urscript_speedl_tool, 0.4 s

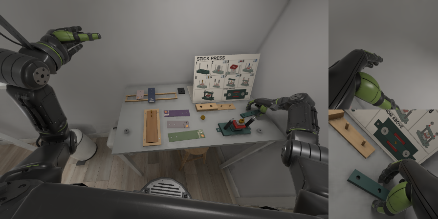R 566 555 432, 0 100 0, -28 0 96, 46, tips 15 16 124, 24 77 125, 6 77 125, -10 40 66, -21 40 59. L -252 120 419, 61 5 79, 79 -4 -61, 96, tips 15 12 123, 21 -106 124, 4 -106 125, -13 -107 122, -28 -104 102. Base. Camera 577, 0 78 63, 100 0 0

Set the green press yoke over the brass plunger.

speedl(in_tool([-0.001, 0.001, 0.017, 0.00, 0.00, 0.00]), a=5) # right
rq_move(166) # right
set_thumb([0.000, 0.011, 0.000]) # right
set_index([0.000, -0.015, 0.000]) # right
set_middle([0.000, -0.015, 0.000]) # right
set_ring([0.000, 0.000, 0.000]) # right
set_little([0.000, 0.000, 0.000]) # right
speedl(in_tool([0.000, 0.000, 0.000, 0.00, 0.00, 0.00]), a=5) # left
rq_move(0) # left
set_thumb([0.000, 0.000, 0.000]) # left
set_index([0.000, 0.000, 0.000]) # left
set_middle([0.000, 0.000, 0.000]) # left
set_ring([0.000, 0.000, 0.000]) # left
set_little([0.000, 0.000, 0.000]) # left
set_base([0.000, 0.000, 0.000])
